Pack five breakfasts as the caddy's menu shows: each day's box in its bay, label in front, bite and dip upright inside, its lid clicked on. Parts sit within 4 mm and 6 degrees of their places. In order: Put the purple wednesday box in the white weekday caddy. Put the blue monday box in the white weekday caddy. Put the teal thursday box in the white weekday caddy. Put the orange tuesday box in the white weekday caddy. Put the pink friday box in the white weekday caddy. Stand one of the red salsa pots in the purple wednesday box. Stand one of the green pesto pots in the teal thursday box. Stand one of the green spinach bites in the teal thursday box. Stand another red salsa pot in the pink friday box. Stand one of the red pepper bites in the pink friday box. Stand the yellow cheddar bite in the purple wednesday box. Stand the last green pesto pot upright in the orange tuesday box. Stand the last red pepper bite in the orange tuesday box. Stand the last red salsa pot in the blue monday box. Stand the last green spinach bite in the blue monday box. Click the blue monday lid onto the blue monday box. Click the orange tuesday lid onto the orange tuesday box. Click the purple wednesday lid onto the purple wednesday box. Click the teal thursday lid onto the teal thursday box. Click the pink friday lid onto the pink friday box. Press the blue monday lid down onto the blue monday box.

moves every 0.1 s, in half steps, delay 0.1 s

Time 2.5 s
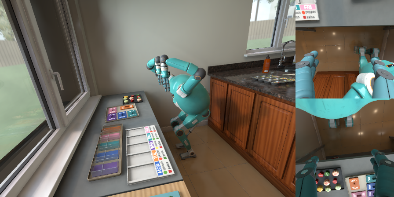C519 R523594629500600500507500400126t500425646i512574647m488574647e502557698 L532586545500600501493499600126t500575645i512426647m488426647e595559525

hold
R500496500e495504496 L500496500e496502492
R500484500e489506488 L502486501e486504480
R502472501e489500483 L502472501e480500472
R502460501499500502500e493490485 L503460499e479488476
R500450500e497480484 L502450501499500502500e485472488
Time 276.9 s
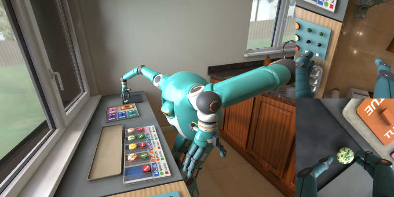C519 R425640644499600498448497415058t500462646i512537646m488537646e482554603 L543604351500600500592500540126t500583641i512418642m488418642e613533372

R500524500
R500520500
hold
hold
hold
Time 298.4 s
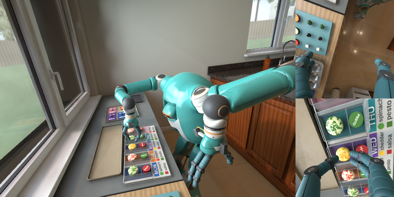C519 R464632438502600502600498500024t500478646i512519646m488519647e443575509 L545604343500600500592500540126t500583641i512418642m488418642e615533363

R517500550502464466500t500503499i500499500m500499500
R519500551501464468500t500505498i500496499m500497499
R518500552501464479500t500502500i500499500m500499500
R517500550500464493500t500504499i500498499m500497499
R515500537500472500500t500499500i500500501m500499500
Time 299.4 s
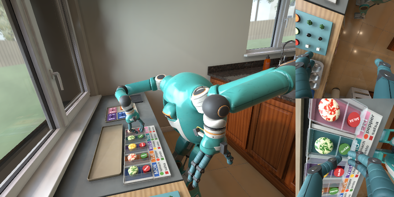C519 R472632456521597510588476541012t500486645i512515646m488514646e442579523 L545604343500600500592500540126t500583641i512418642m488418642e615533363

Rm500502501
hold
Rt500499500m500501500
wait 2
R495506504
R493514508
R491522511499500497500
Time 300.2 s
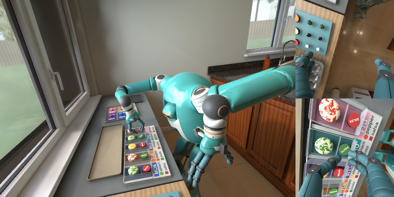C519 R471633456521597510588476542016t500483645i512516647m488516647e442580524 L545604343500600500592500540126t500583641i512418642m488418642e615533363

R491528511
R496528507
R499524502
R500518500
R500514500
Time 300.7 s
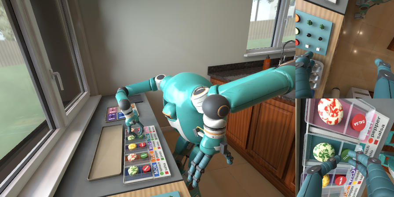C519 R470639458522597510587475542016t500483645i512516647m488516647e442584526 L545604343500600500592500540126t500583641i512418642m488418642e615533363

R500508500
hold
hold
R502500501
R503500502
R506500501
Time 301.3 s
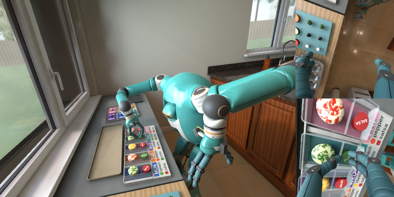C519 R470641458522597510587476542016t500483645i512516647m488516647e442584526 L545604343500600500592500540126t500583641i512418642m488418642e615533363

R506500501e498492499
R506500501
R505498503
R503500502
R502500501
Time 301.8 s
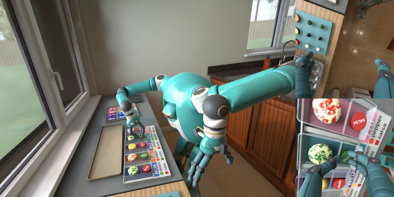C519 R472641459522597510588476542017t500482646i512516647m488516647e442583526 L545604343500600500592500540126t500583641i512418642m488418642e615533363

R498494499
R497486498
R497472498
R500462500
R500466500
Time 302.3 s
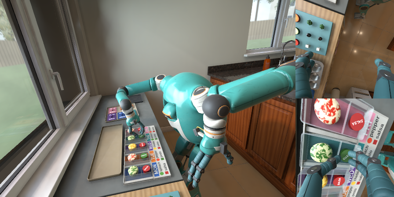C519 R471636458522597510588476542016t500483645i512516647m488516647e442580526 L545604343500600500592500540126t500583641i512418642m488418642e615533363

R500478500
R500488500
hold
R500498500
hold
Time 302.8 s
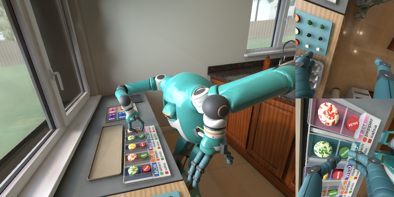C519 R471632458522597510588476542016t500483645i512516647m488516647e441579526 L545604343500600500592500540126t500583641i512418642m488418642e615533363

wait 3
E493493
E473476
E451458
E443451
E457463
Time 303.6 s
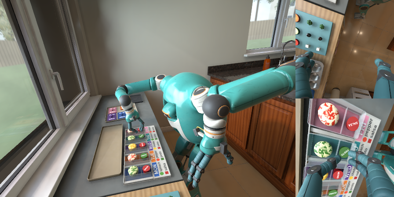C519 R471632458522597510588476542016t500483645i512516647m488516647e441579526 L545604343500600500592500540126t500583641i512418642m488418642e615533363

hold
hold
hold
hold
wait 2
R498490506498500508500
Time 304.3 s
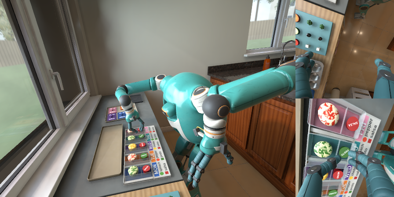C519 R471632458522597510588475542016t500483645i512516647m488516647e441579526 L545604343500600500592500540126t500583641i512418642m488418642e615533363

R493482517493502515500t500496500i500504500m500504500
R480484546492504519500t500494500i500506500m500506500
R466492575492504519500
R454498601492506519500
R446500615493508517500
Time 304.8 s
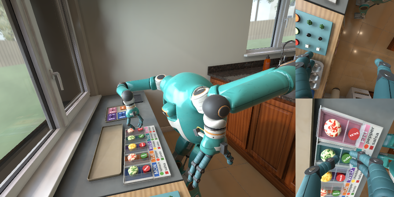C519 R465629470508600503591491540027t500477645i512521647m488521647e444573545 L545604343500600500592500540126t500583641i512418642m488418642e615533363

R444500621497508510500e555458642
R444500621501508504500
R442500620502508501500
R442500620500508500500
R440498622500508500500
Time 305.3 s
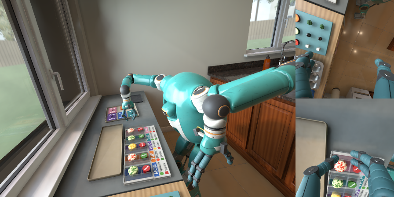C519 R450629504502600501594498533028t500477645i512522647m488522647e463561580 L545604343500600500592500540126t500583641i512418642m488418642e615532363

R440500620500508500500
R440500620500508500500
R440500620502508501500
R440498620502506501500
R442500616500506500500
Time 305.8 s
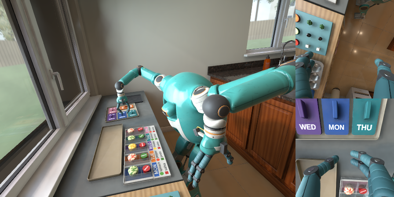C519 R434629538502600501597498526028t500477645i512522647m488522647e481549592 L545604343500600500592500540126t500583641i512418642m488418642e615532363

R448504603500506500500
R458510583500506500500
R473514553501504502500
R488516526501502502500
R497512510
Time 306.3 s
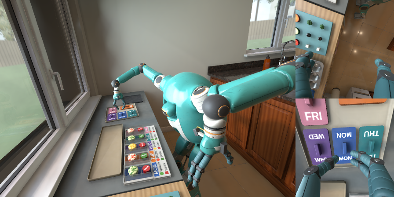C519 R423631560502600500598498521028t500477645i512522647m488522647e484548593 L545604343500600500592500540126t500583641i512418642m488418642e615532363

R498508501
hold
hold
hold
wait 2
R502508501
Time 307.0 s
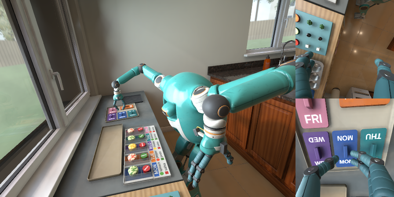C519 R422632561502600501598498521028t500477645i512522647m488522647e484548593 L545604343500600500592500540126t500583641i512418642m488418642e615532363

R504518499
R509532499
R509540499
R506540500
R502532501
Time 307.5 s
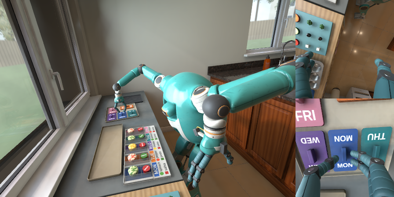C519 R424641561502600501598498521028t500477645i512522647m488522647e482550593 L545604343500600500592500540126t500583641i512418642m488418642e615532363

R500524500
R500518500
R500510500
R500504500
hold
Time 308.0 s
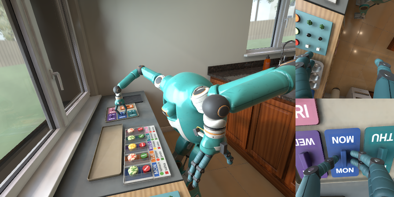C519 R424645561502600501598498521028t500477645i512522647m488522647e481552593 L545604343500600500592500540126t500583641i512418642m488418642e615532363

Rt500505500i500495500m500494500
hold
Rt500505500i500495500m500494500
Rt500505500i500494500m500494500
Rt500505500i500495500m500494500
Rt500505500i500494500m500494500
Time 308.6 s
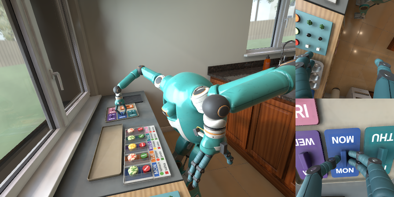C519 R424645561502600501598498521015t500483645i512516647m488515647e481552593 L545604343500600500592500540126t500583641i512418642m488418642e615532363

Rt500503500i500498500m500498500
Rt500506497i500496498m500495497
Rt500512494i500491496m500490495
Rt500516492i500488494m500487494
Rt500515493
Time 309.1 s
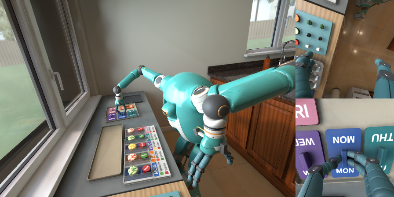C519 R424645561502600501598498521009t500486645i512513646m488512646e481552593 L545604343500600500592500540126t500583641i512418642m488418642e615532363

Rm500487495
Ri500489496
hold
hold
R500486500
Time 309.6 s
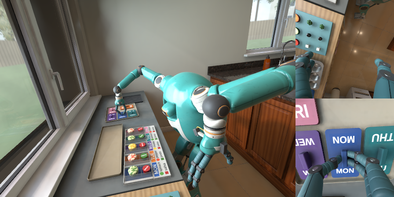C519 R424645561502600501598498521009t500486645i512512646m488512646e481552593 L545604343500600500592500540126t500583641i512418642m488418642e615532363

R500470500
R500444500
R503426490501502498500
R515434457501514498500
R529454419501526498500
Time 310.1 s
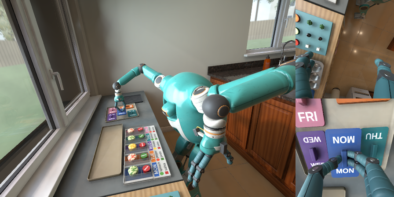C519 R425632559502600501598498519009t500486645i512512646m488512646e484547593 L545604343500600500592500540126t500583641i512418642m488418642e615532363

R537478392500534500500
R541494381500540500500
R544502377498542499500e449538476
R542504375498542499500e438538464
R542504375500542500500e427544451
